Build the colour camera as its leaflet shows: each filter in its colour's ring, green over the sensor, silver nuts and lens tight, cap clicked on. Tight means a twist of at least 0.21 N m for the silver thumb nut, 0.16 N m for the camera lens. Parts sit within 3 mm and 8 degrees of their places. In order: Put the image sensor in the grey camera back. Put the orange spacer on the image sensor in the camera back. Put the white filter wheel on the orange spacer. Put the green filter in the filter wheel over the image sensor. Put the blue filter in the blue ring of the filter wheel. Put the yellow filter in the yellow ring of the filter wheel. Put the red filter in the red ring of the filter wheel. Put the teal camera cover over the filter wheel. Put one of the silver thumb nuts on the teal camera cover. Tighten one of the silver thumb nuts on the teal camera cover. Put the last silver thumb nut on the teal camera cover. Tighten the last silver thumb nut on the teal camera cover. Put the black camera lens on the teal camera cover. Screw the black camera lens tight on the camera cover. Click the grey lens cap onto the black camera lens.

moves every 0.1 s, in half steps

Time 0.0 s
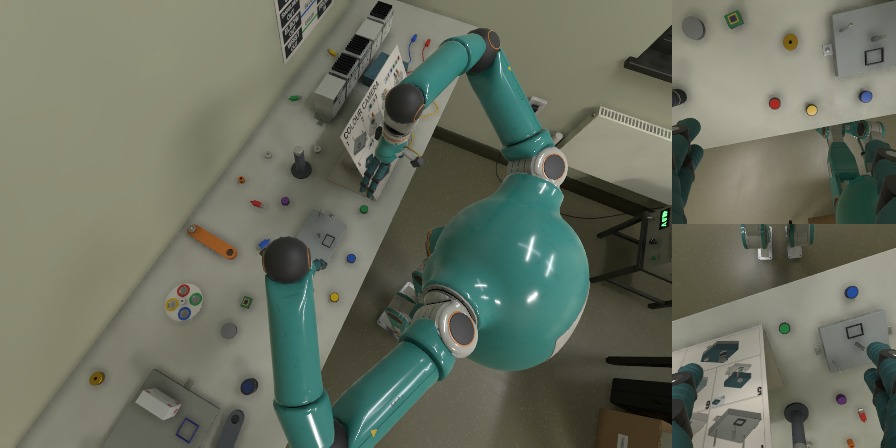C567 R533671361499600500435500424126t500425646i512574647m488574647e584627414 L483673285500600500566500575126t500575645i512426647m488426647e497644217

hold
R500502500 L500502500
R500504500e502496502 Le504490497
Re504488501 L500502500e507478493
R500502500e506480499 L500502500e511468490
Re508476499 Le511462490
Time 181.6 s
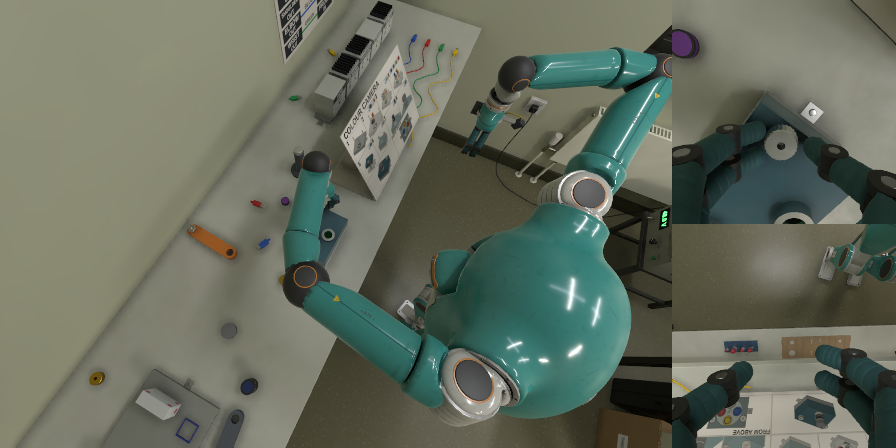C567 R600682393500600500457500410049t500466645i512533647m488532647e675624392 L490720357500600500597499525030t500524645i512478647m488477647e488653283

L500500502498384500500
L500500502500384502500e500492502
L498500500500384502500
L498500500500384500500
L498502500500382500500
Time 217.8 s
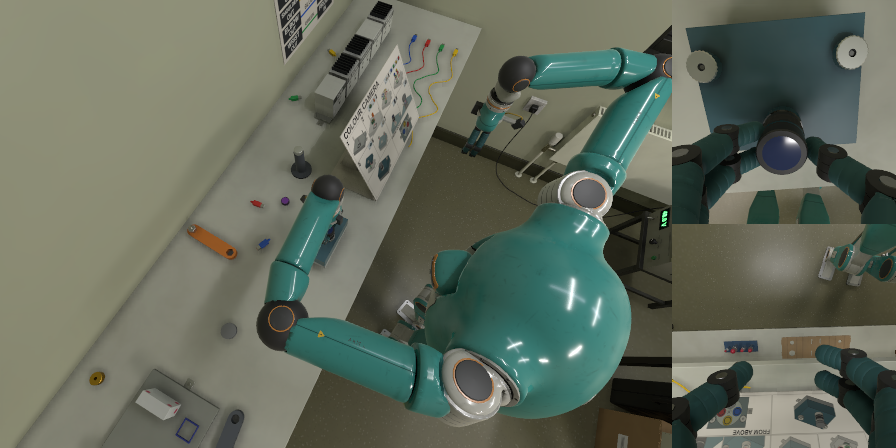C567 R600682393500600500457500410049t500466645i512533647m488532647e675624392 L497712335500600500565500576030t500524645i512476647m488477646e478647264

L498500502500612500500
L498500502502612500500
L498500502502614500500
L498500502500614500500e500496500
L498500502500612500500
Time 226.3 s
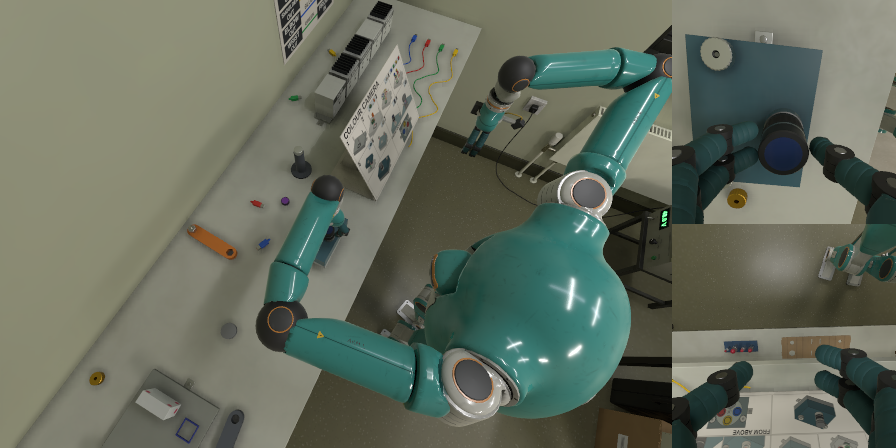C567 R600682393500600500457500410049t500466645i512533647m488532647e675624392 L497712335500600500596500470040t500529646i512471647m488472647e478647264

L500500500498384500500
L500500502500384502500
L500500502500384502500
L500500502500384500500e500494502
L498500500500382500500
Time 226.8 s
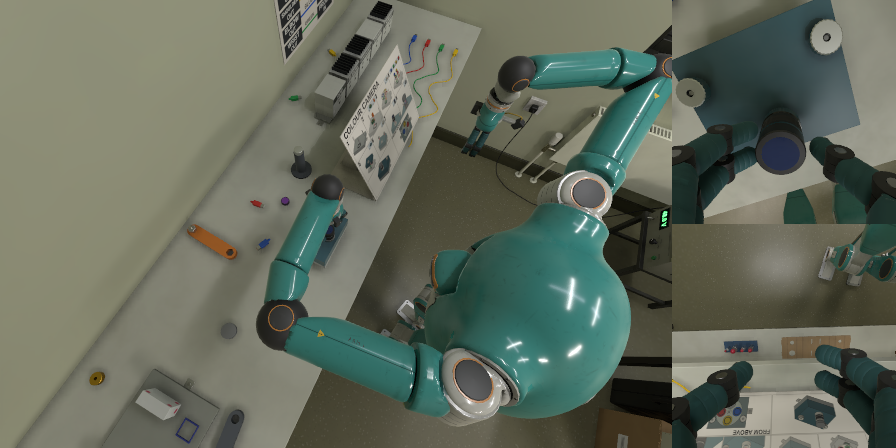C567 R600682393500600500457500410049t500466645i512533647m488532647e675624392 L497712336500600500569500573040t500529646i512471647m488472647e478646264

L498500500500382500500
L498500500500384500500
L498500500500384500500
L498500500500382502500
L500500500498384500500
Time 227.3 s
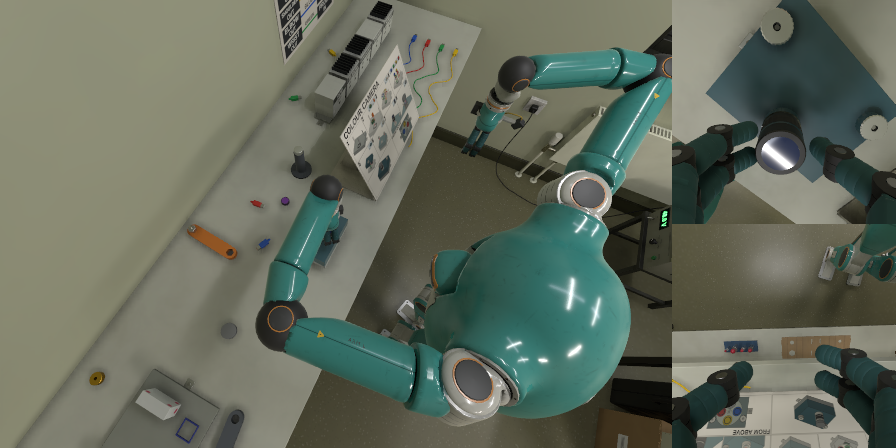C567 R600682393500600500457500410049t500466645i512533647m488532647e675624392 L496712336500600500465500594040t500529646i512471647m488472647e478646264

L500500500500384500500e502492502
L500500500500382500500
L498498498500382500500
L500502496498384500500
L500500498498384500500
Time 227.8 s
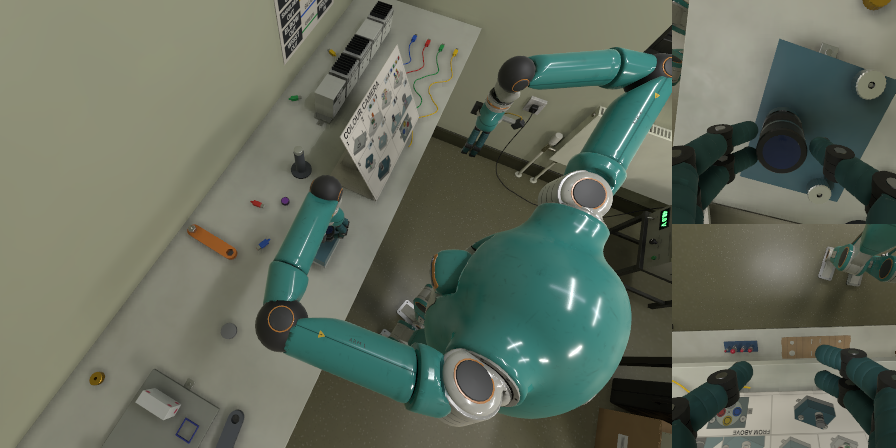C567 R600682393500600500457500410049t500466645i512533647m488532647e675624392 L496712335500600500400500509040t500529646i512471647m488472647e478645264

L500500500500384502500
L500500500500384502500t500495500i500504500m500504500e500492500
L500502498500384500500t500494500i500505500m500505500
L500504498500390500500t500494500i500505500m500505500
L500502500500432500500t500499500i500505500m500505500
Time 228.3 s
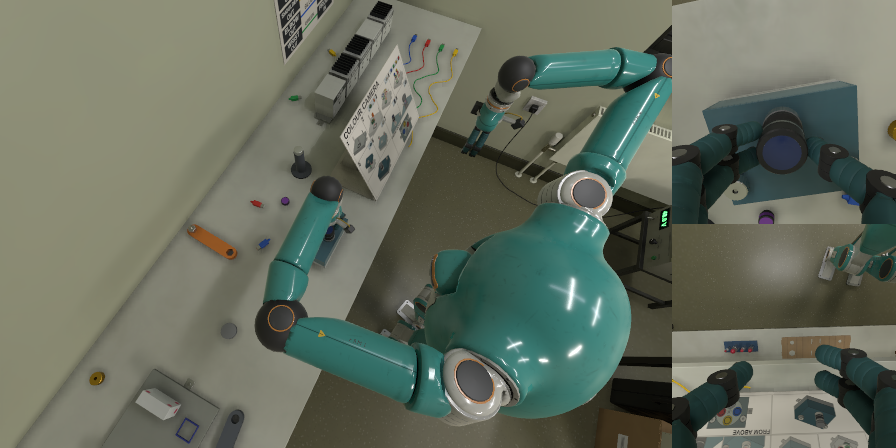C567 R600682393500600500457500410049t500466645i512533647m488532647e675624392 L496713335500600500442500419032t500525646i512475647m488476647e478644264

L502500500500476500500t500498499i500501500m500501500
Lt500493498i500503499m500503499
L500500500t500489496i500506498m500505498
L500500500500510500500t500487496i500508498m500508498
L500500502500550500500
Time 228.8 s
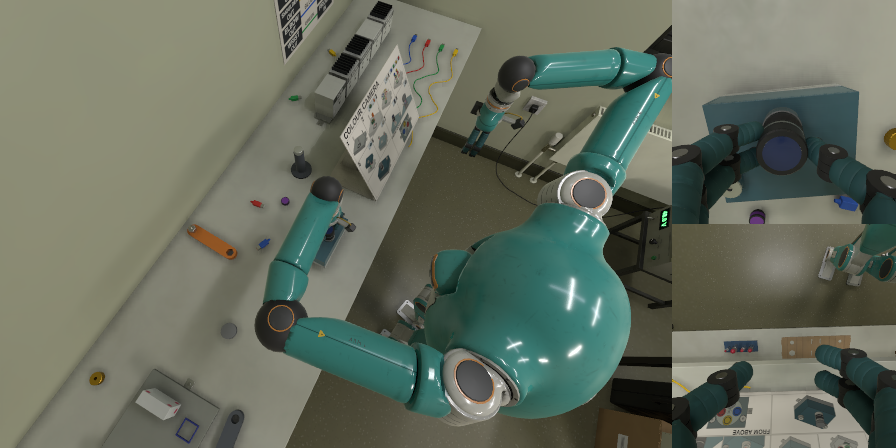C567 R600682393500600500457500410049t500466645i512533647m488532647e675624392 L496713335500600500439500421030t500524645i512476646m488477646e478644264

L500500502500594500500i500508498
L500500502500614500500
L500500502500616498500
L500500502500616498500e500498502
L500500502500618500500
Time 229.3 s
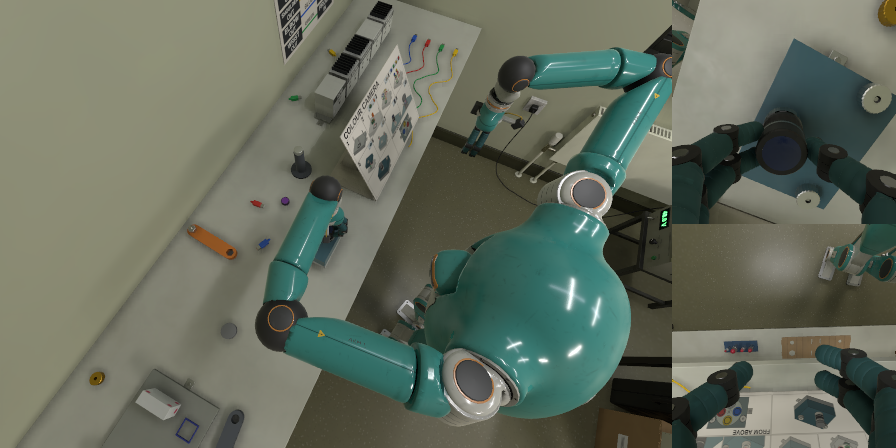C567 R600682393500600500457500410049t500466645i512533647m488532647e675624392 L496713336500600500401500516030t500524645i512476646m488477647e478645264

L500500502500618500500
L500500502500616500500
L500500500502616500500
L500500500502618500500
L500500500500618500500
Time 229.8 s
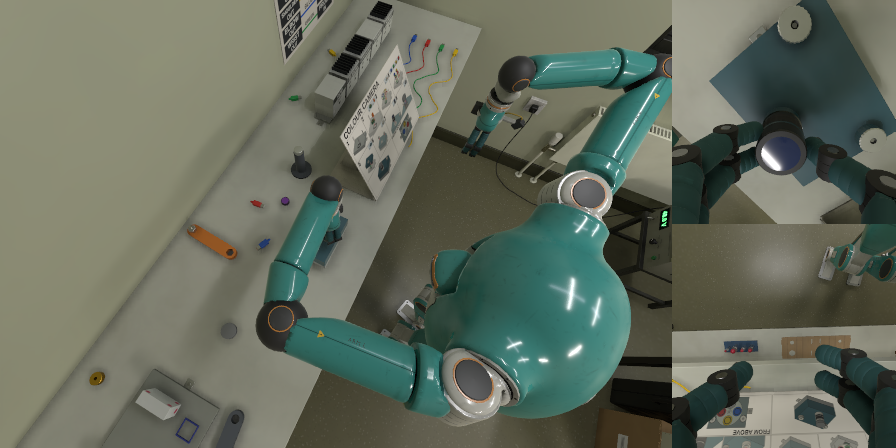C567 R600682393500600500457500410049t500466645i512533647m488532647e675624392 L496713336500600500472500596030t500523645i512476647m488477647e478646264

L500500500500616500500
L500500500500616500500e502496502
L500500500500618500500
L500500500500616500500
L498500500502616500500
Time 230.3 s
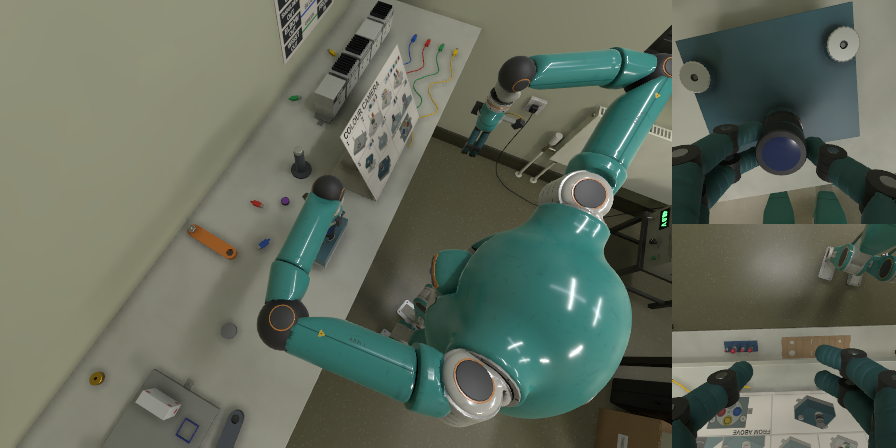C567 R600682393500600500457500410049t500466645i512533647m488532647e675624392 L497713336500600500573500568030t500523645i512476647m488477647e479647264

L498500500502618498500
L498500500500618500500
L498500500500616500500
L498500500500616500500
L498500502500618500500
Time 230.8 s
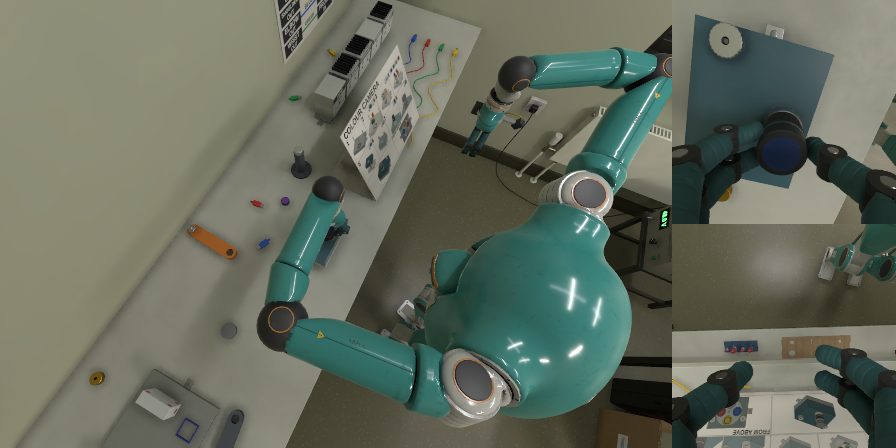C567 R600682393500600500457500410049t500466645i512533647m488532647e675624392 L497713335499600499593500464030t500524645i512476647m488477647e478648264

L498500502502618498500e500494500
L498500502502616498500
L498500502500616500500t500492497i500506498m500506498
L498500502500618500500t500497499i500502499m500502499
L500500502500610500500t500501500i500499500m500499500
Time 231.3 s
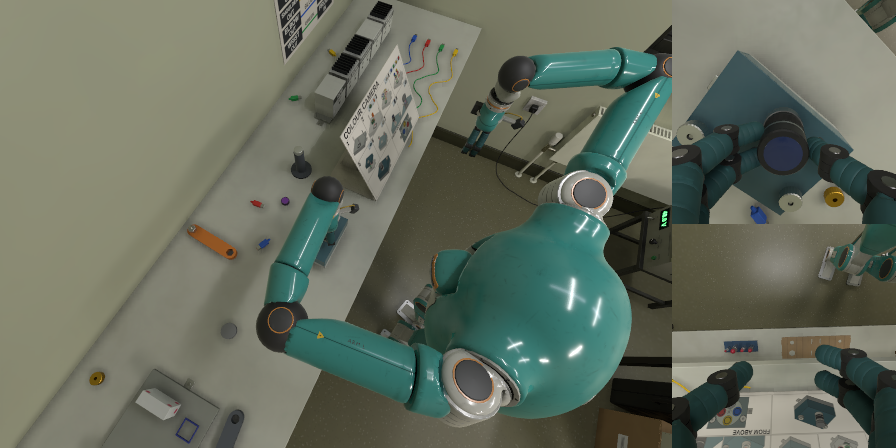C567 R600682393500600500457500410049t500466645i512533647m488532647e675624392 L496713335500600500509500400031t500525646i512476646m488477646e478647264

L500500500500568500500t500501500i500497500m500497500
Lt500502500i500496500m500496500
L500500500t500503500i500496500m500496500
Li500498500m500497500
L500500500500492500500m500498500
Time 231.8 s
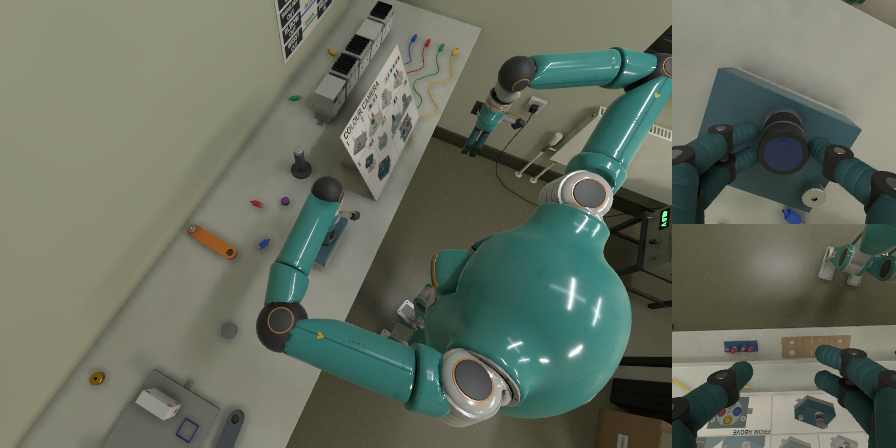C567 R600682393500600500457500410049t500466645i512533647m488532647e675624392 L496713335499600500490500400039t500529646i512472646m488472646e478647264

L502498500500454500500
L502496500500414500500
L502496502500396500500
L500498502500392500500
L500500500500392500500e500492502
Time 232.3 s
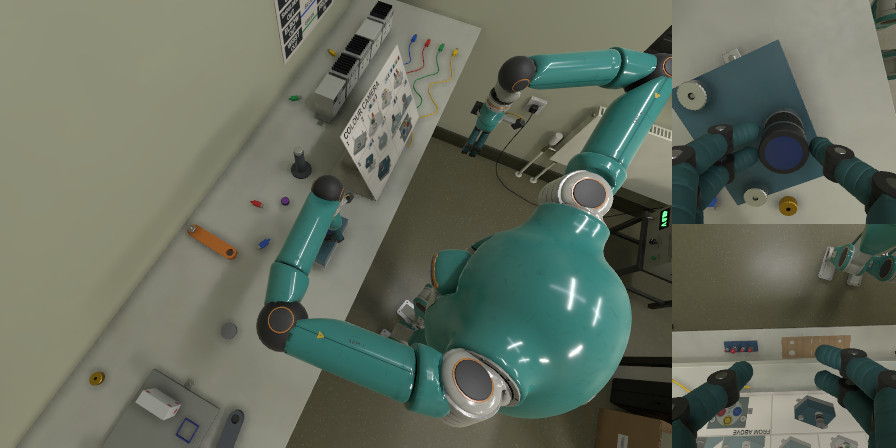C567 R600682393500600500457500410049t500466645i512533647m488532647e675624392 L497712335500600500569500427040t500529646i512472646m488472646e478647264

L500500500500392500500
L500500502500390500500
L500500502500390500500
L502500500500392500500
L500500500500392502500
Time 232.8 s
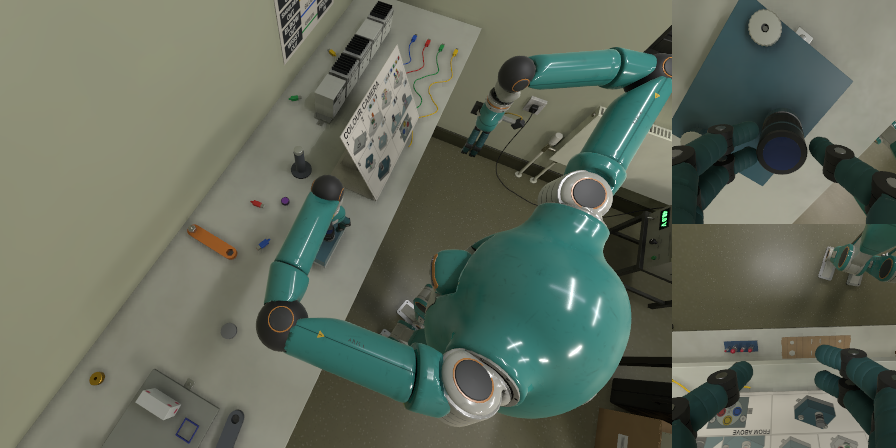C567 R600682393500600500457500410049t500466645i512533647m488532647e675624392 L497712336500600500597500522040t500529646i512472646m488472646e478647264

L500500502500392502500
L500500502500392500500
L498500502500392500500e500492502
L498500500500392500500
L498500500500390500500
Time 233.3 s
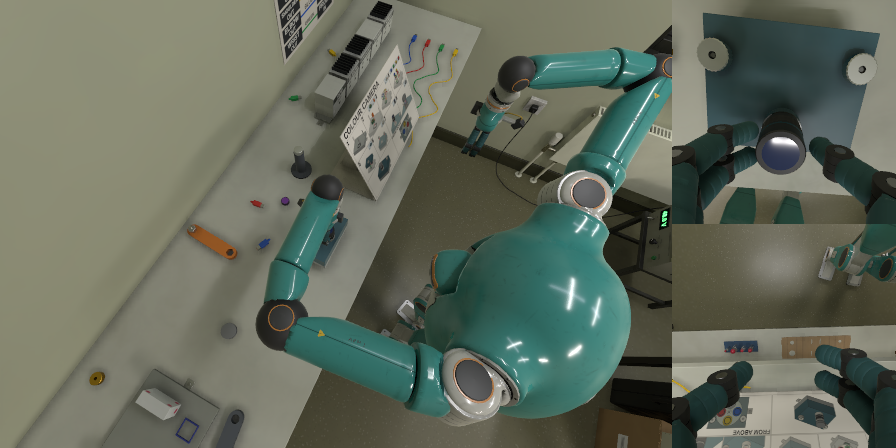C567 R600682393500600500457500410049t500466645i512533647m488532647e675624392 L496712336500600500530500595040t500529646i512472646m488472646e478646264

L500500500500390500500t500495500i500504500m500504500
L500502500500392500500m500505500
L498504500500400500500t500495500i500504500
L498504500500438500500t500494500i500499500m500501500
L500500500500478500500t500489496i500508498m500508498
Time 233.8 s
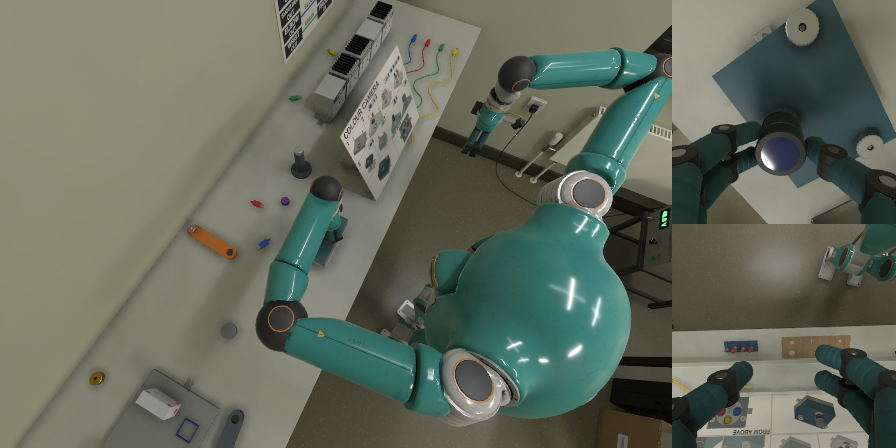C567 R600682393500600500457500410049t500466645i512533647m488532647e675624392 L496713336500600501453500588032t500523646i512474646m488474647e478646264

Lt500478490i500517494m500518494
Lt500470485i500525491m500526490
hold
Li500524492m500525491
hold
L502496500
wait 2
L502496500500548500500
L502496500500596500500
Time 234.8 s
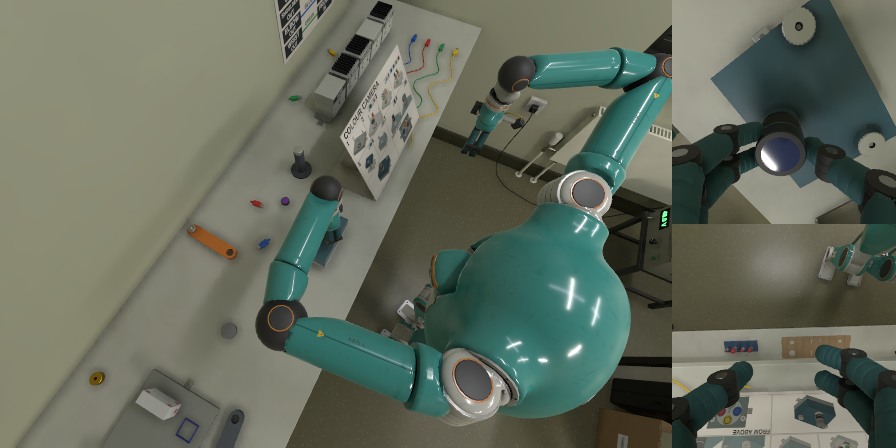C567 R600682393500600500457500410049t500466645i512533647m488532647e675624392 L496713336500600500466500594028t500522645i512477646m488476646e478646264

L504496500500612500500e502496502
L502496500500612500500
L502496500500612498500
L502496498500608498500
L500496498502582500500
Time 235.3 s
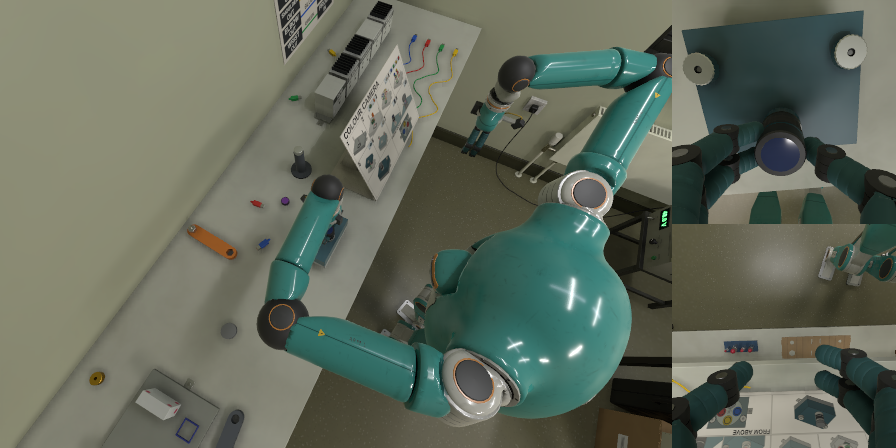C567 R600682393500600500457500410049t500466645i512533647m488532647e675624392 L497713336500600499565500576028t500522645i512477646m488476646e479647265

L500496500502556500500
L500496500500542500500
L500496500500540500500
L500496500500540500500
L500496500500538500500
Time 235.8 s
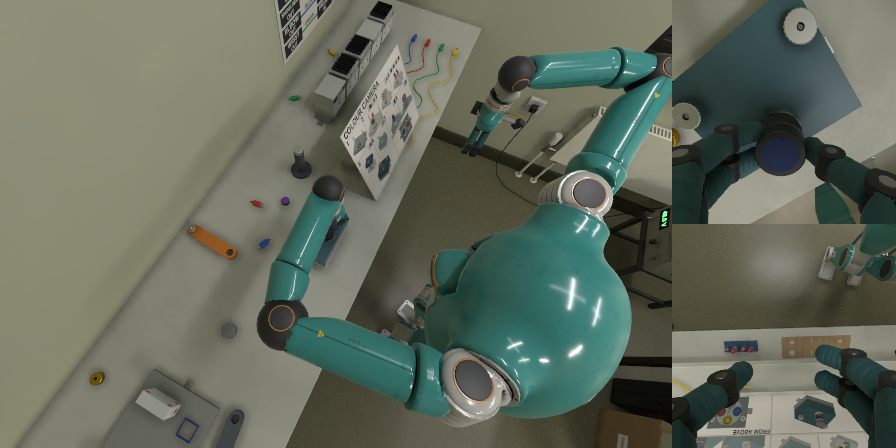C567 R600682393500600500457500410049t500466645i512533647m488532647e675624392 L497713336500600500592500540028t500522645i512477646m488476646e478647264

L500496500500540500500
L500496500500538500500
L498496500500528498500
L498496500500520498500
L500500500500492502500
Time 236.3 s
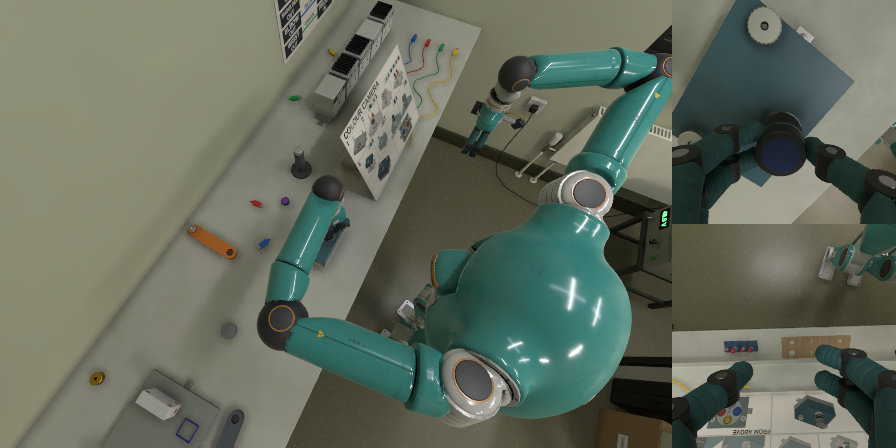C567 R600682393500600500457500410049t500466645i512533647m488532647e675624392 L497713335500600499599500511028t500522645i512477646m488477646e478647264

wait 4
Lt500483494i500513496m500514496
L500498500t500498500i500501500m500501500
Lt500501500i500499500m500499500
Lt500502500i500498500m500498500
Lt500503500i500497500m500497500
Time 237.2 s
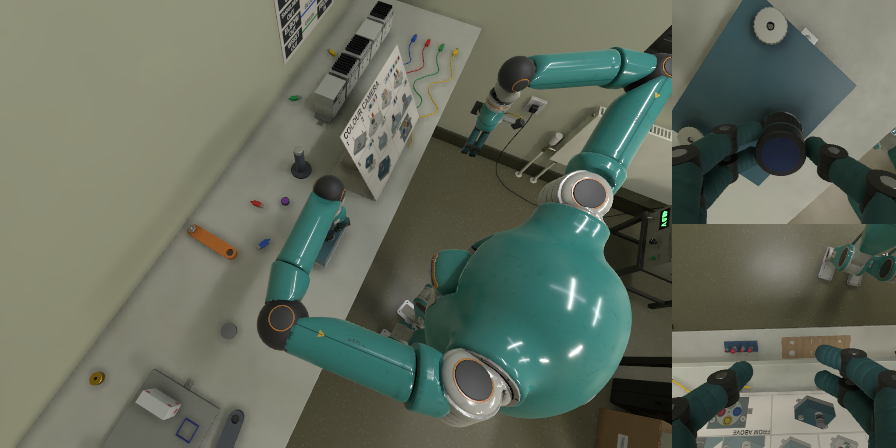C567 R600682393500600500457500410049t500466645i512533647m488532647e675624392 L497713336499600500598501518034t500525646i512474647m488474647e479647264

Lt500503500i500496500m500497500
hold
Lt500503500i500499500
hold
Lt500502500
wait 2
Li500499500
hold
L500502500
L498502500
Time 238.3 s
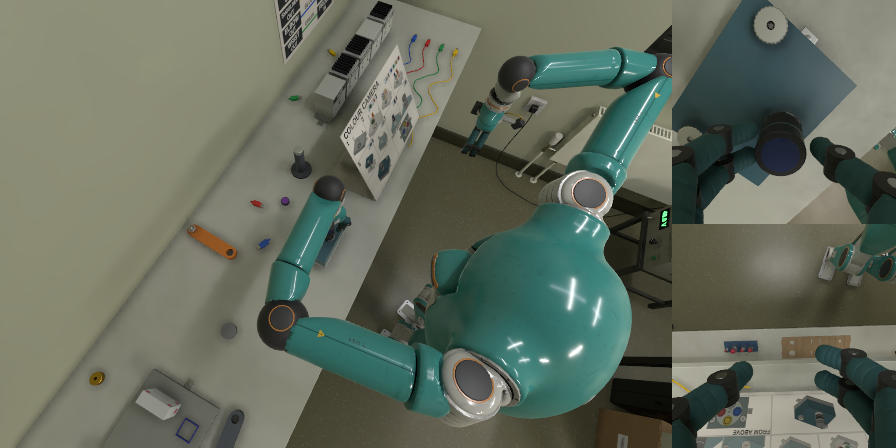C567 R600682393500600500457500410049t500466645i512533647m488532647e675624392 L497713335499600499598501518041t500530646i512471647m488471647e479647264

hold
hold
hold
L500488500
L498478496
L482474482
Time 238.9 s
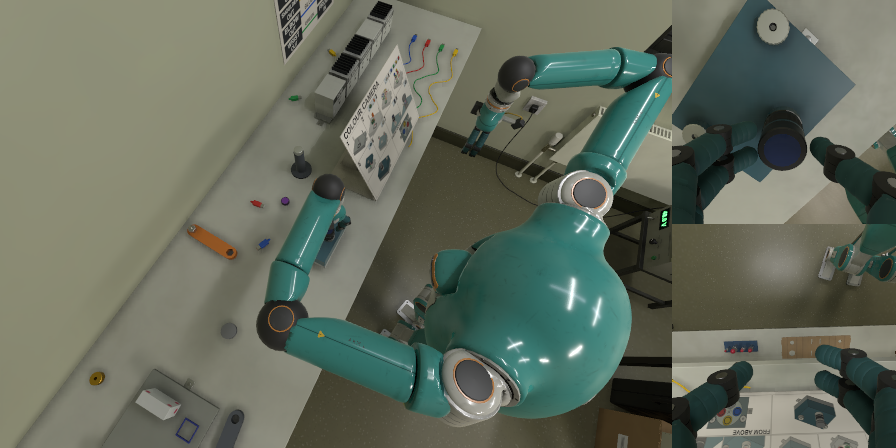C567 R600682393500600500457500410049t500466645i512533647m488532647e675624392 L497711335499600499598501518041t500530646i512471647m488471647e478646264

L461478464
L439494443
L418514425500500498500
L412526420t500496499
L416528421500502500500t500503500i500496500m500495500
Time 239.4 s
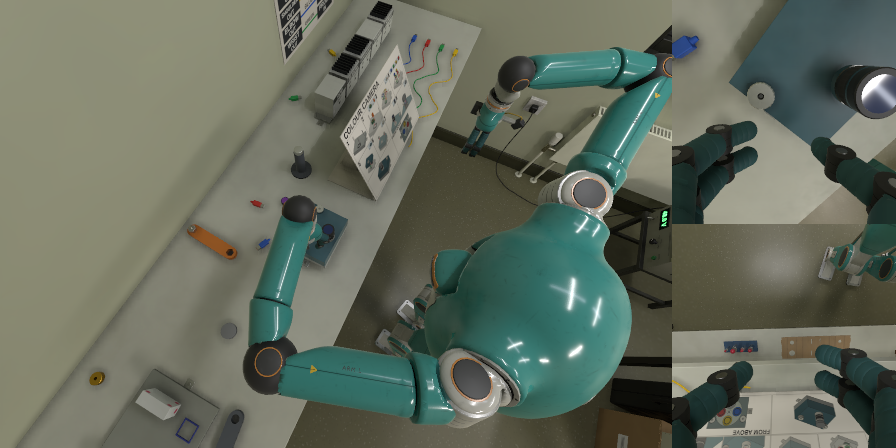C567 R600682393500600500457500410049t500466645i512533647m488532647e675624392 L480711319500600500598500518042t500530646i512471647m488471647e475646245

L418526423t500506500i500494500m500493500
L418526423t500506500
L418528421500500500500m500497500e504498435
L418530421e507498443
L420528421e508502449
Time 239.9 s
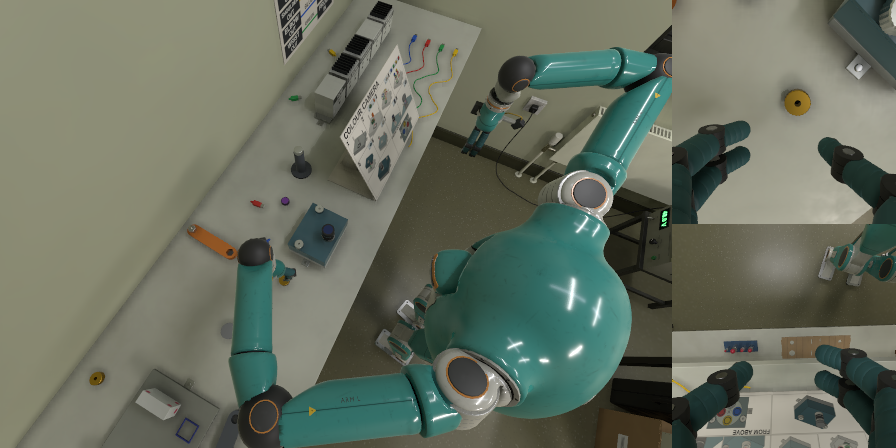C567 R600682393500600500457500410049t500466645i512533647m488532647e675624392 L457719297500600500599500517054t500536645i512465647m488465647e475646227

L418528423e507504457
L418530421500502500500
L418528423
L420532425
L425538426
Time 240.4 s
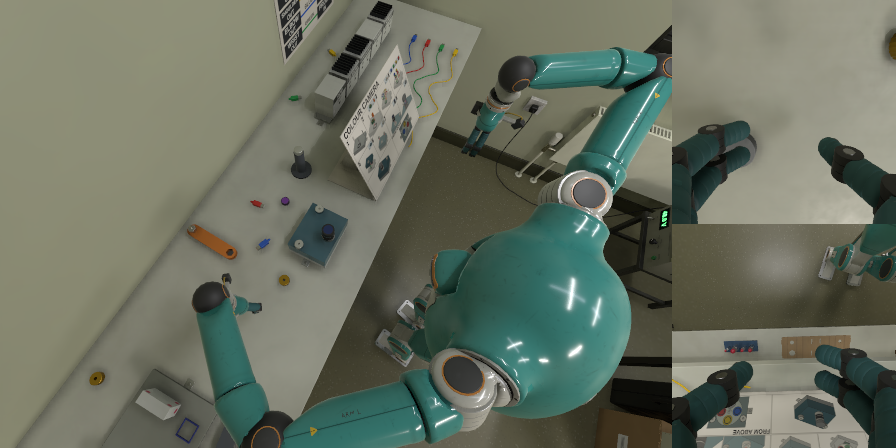C567 R600682393500600500457500410049t500466645i512533647m488532647e675624392 L434727275501600500599499516054t500536645i512465647m488465647e477649218

L441538445
L461534464
L482520484
L496506497
hold
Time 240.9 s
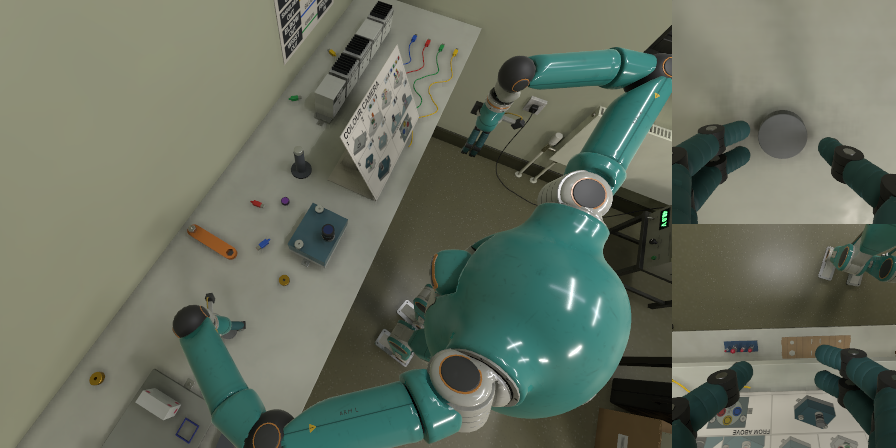C567 R600682393500600500457500410049t500466645i512533647m488532647e675624392 L425734266500600500599500516054t500536645i512465647m488465647e477653218

hold
L502512498
L502524498
L500524500
L498514500
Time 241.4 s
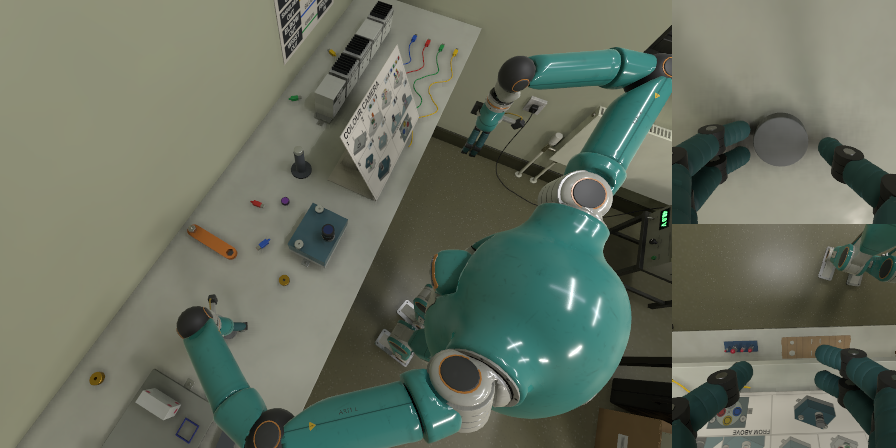C567 R600682393500600500457500410049t500466645i512533647m488532647e675624392 L425738266500600500599500516054t500536645i512465647m488465647e477655218

L500508500
hold
hold
Lt500496500i500504500m500504500
Lt500488500i500512500m500512500
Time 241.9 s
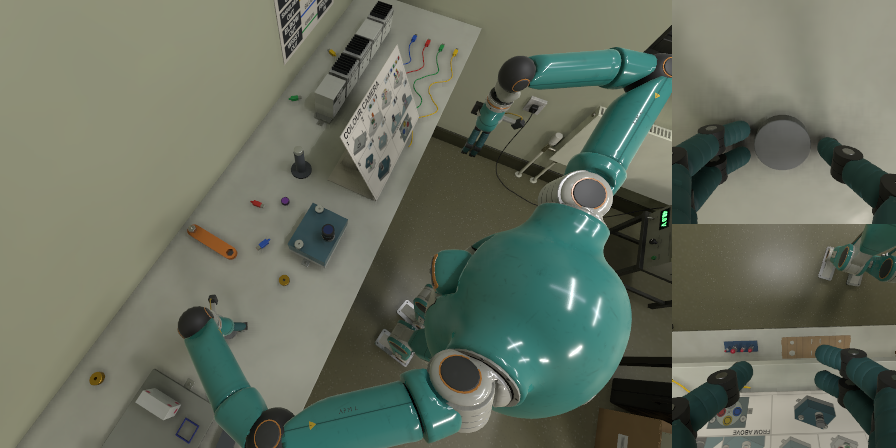C567 R600682393500600500457500410049t500466645i512533647m488532647e675624392 L425738266499600500599501516051t500534646i512466647m488466647e477655218

Lt500491500i500508500m500508500
Lt500492498i500507499m500507499
Lt500482494i500515496m500515496
Lt500471488i500523493m500523493
Lt500470487i500525492m500524492
Lt500470487i500525492m500525492
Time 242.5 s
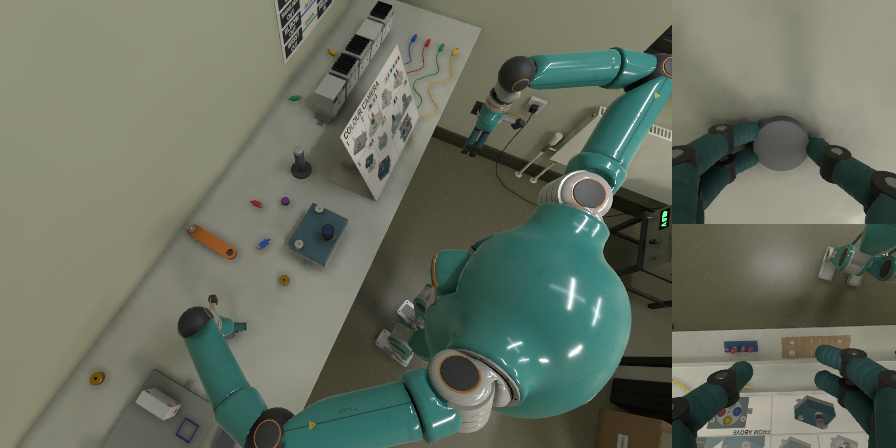C567 R600682393500600500457500410049t500466645i512533647m488532647e675624392 L425738266500600500599501516035t500526644i512473646m488473646e477655218

hold
hold
L516478512
L531454526
L550440546500502500500
L570444564
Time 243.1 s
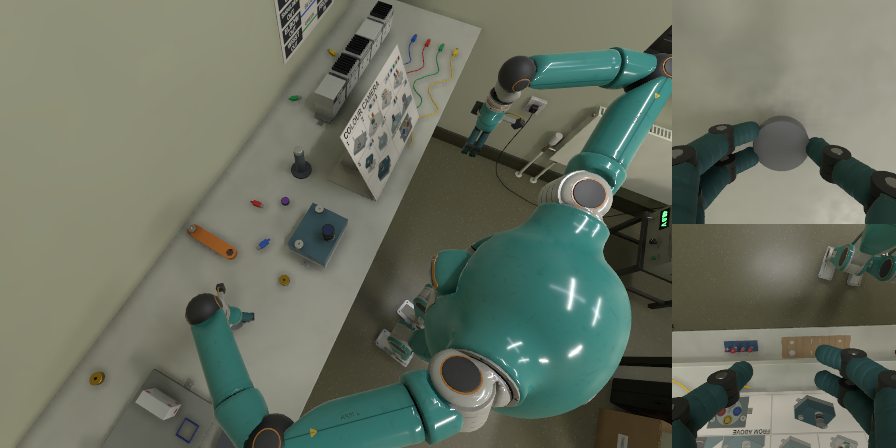C567 R600682393500600500457500410049t500466645i512533647m488532647e675624392 L434728274500600500599500515035t500526644i512473646m488473646e477651217

L579450573500502498500e497472512
L581454575500504498500e496476521
L583456575500504498500e495482527
L581458575
L583460575500504498500
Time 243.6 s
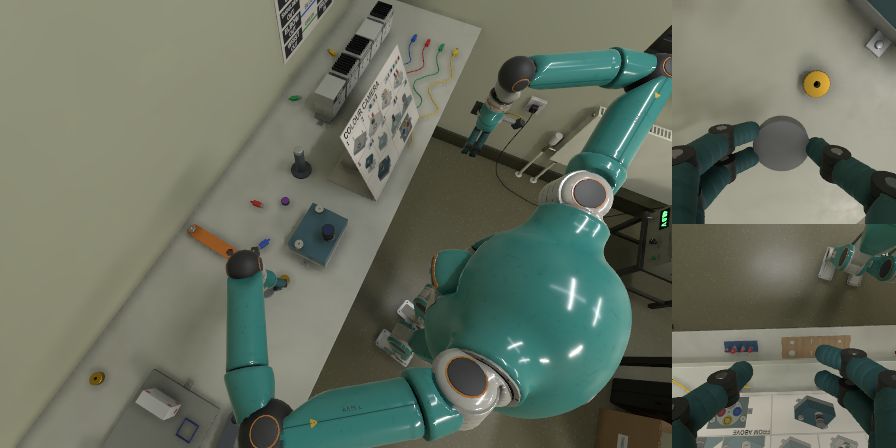C567 R600682393500600500457500410049t500466645i512533647m488532647e675624392 L456716295500600500599500512035t500526644i512473646m488473646e476645223

L582456577
L581458575500504500500
L583458575
L583458575500504498500e498484571
L581460575e503482576
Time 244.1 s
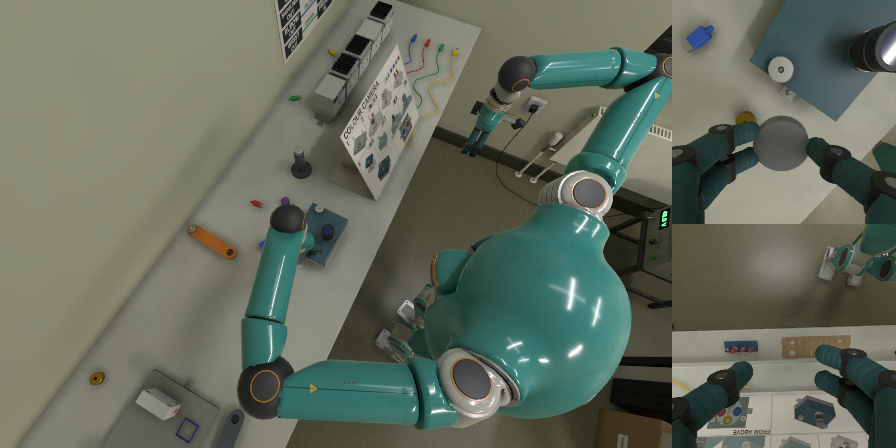C567 R600682393500600500457500410049t500466645i512533647m488532647e675624392 L479704316500600500600500509035t500526644i512473646m488473646e474642240

L584462577500502498500
L581464575502504500500
L565484559
L545500541
L523506521
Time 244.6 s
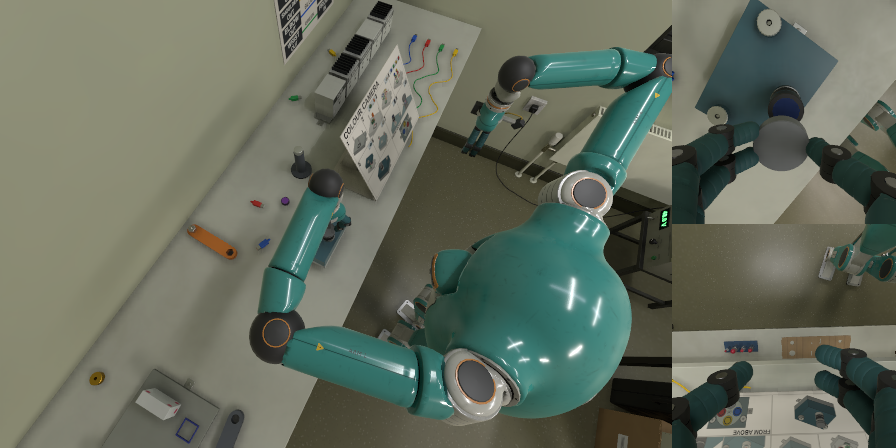C567 R600682393500600500457500410049t500466645i512533647m488532647e675624392 L497699332501600500600499507035t500526644i512473646m488473646e477640259

hold
hold
hold
L499510508
L498520518
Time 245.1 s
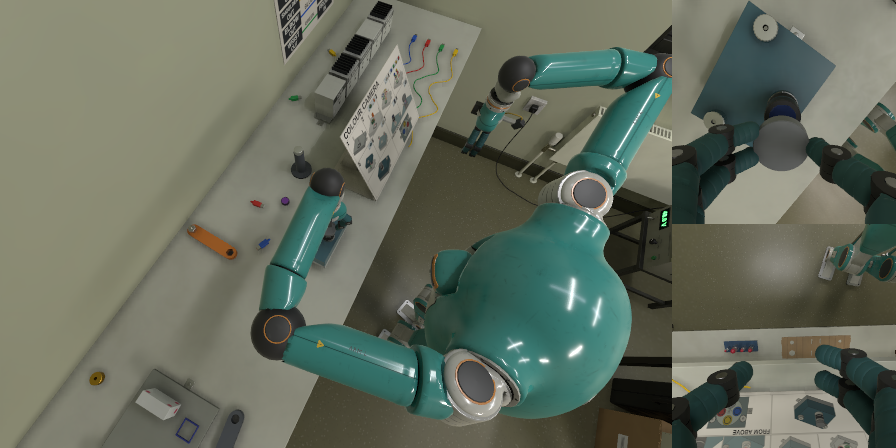C567 R600682393500600500457500410049t500466645i512533647m488532647e675624392 L497701333501600501600499507035t500526644i512473646m488473646e478641261

L498526516
L499524510
L500520504
L500516502
hold
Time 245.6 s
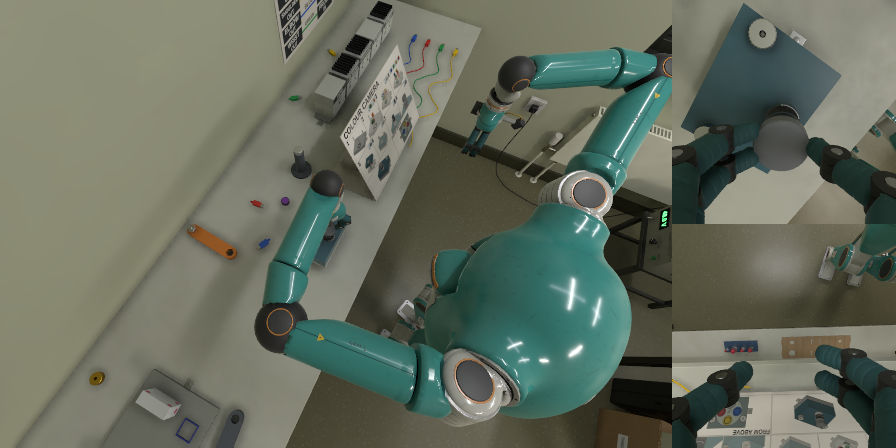C567 R600682393500600500457500410049t500466645i512533647m488532647e675624392 L497706335501600500600499507035t500526644i512473646m488473646e478644263

hold
hold
L500502500
L500508500
L500512500
L500512500
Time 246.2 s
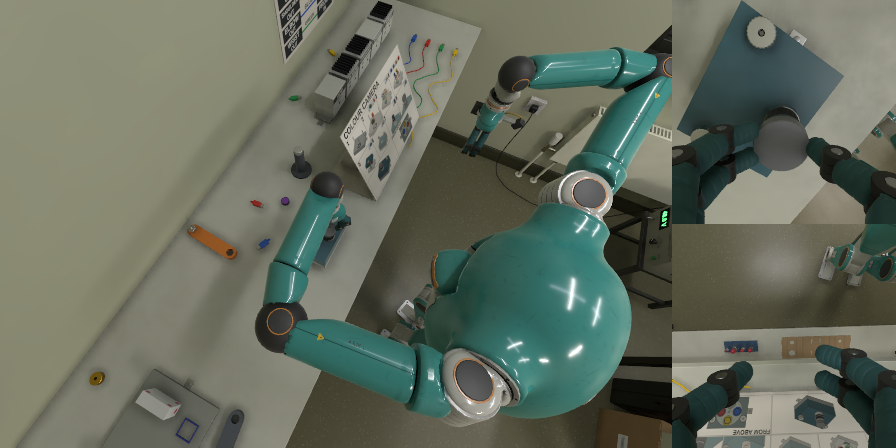C567 R600682393500600500457500410049t500466645i512533647m488532647e675624392 L497708335501600500600499507035t500526644i512473646m488473646e478645263

L500510500
L500510500
L500510500
L500514500
L500516500
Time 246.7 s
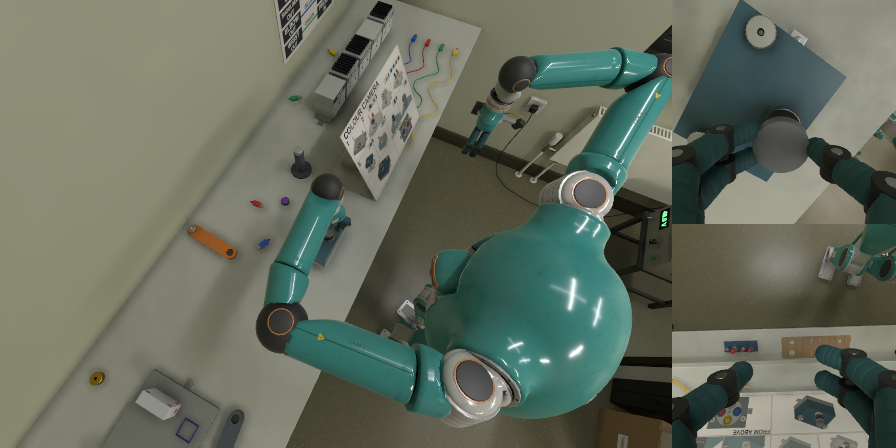C567 R601682393500600500457500410049t500466645i512533647m488532647e675624392 L497710335500600501600500507035t500526644i512473646m488473646e478646263

L500514498
hold
hold
L500506500
L500498500
L500496500
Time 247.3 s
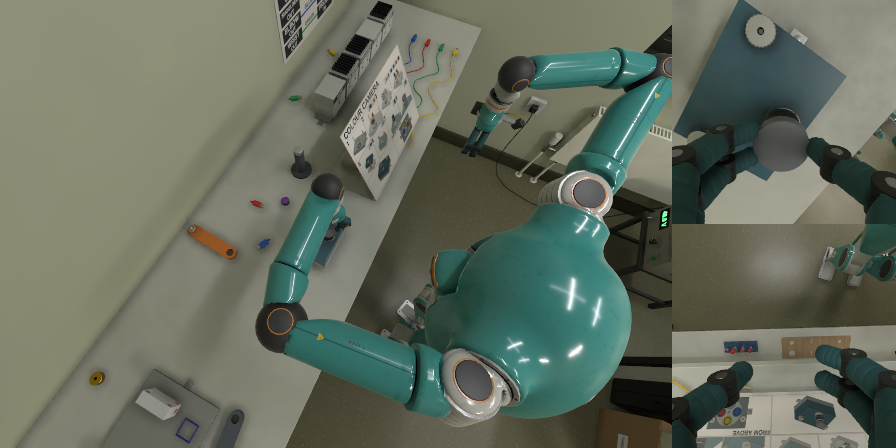C567 R600682393500600500457500410049t500466645i512533647m488532647e675624392 L497709335501600500600499507035t500526644i512473646m488473646e478646263

L500494500
hold
hold
L500500500
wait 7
Lt500472489m500524492
L500498500t500486496i500512497m500512497
L500494500t500501500i500500501m500500501
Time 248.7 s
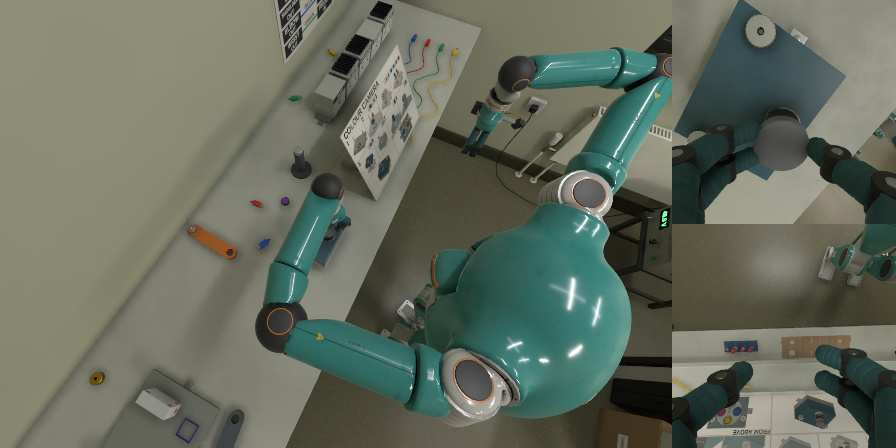C567 R600682393500600500457500410049t500466645i512533647m488532647e675624392 L497709335501600500600499507036t500526645i512473646m488473646e478646263

Lt500501500i500498500m500498500
L500496500t500502500i500497500m500497500
Lt500503499i500497499m500497499
Li500497500m500497500
Lt500503500i500498500
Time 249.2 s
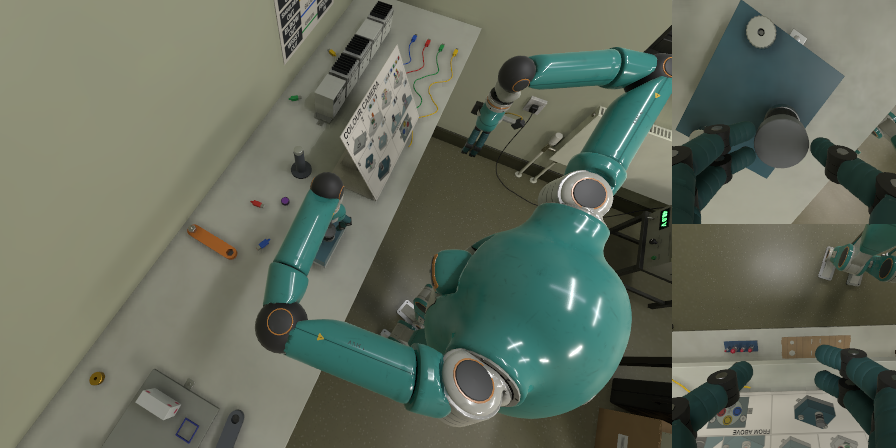C567 R600682393500600500457500410049t500466645i512533647m488532647e675624392 L497708335501600501600499507045t500531644i512469646m488469647e478646263

Lt500503501
Li500499500m500499500
hold
Lt500501500i500499500
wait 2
L500494500
L500482500
L497466490
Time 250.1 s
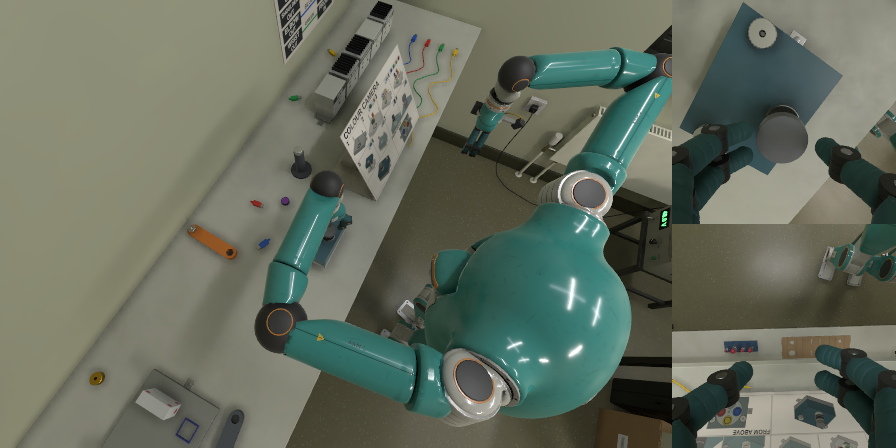C567 R600682393500600500457500410049t500466645i512533647m488532647e675624392 L497706335501600500600499507049t500534645i512467646m488467647e478645263

L491452475498500500500
L484438450
L475430424t500501500i500499500m500499500
L469428409t500509500i500490500m500490500
L466432403t500510500
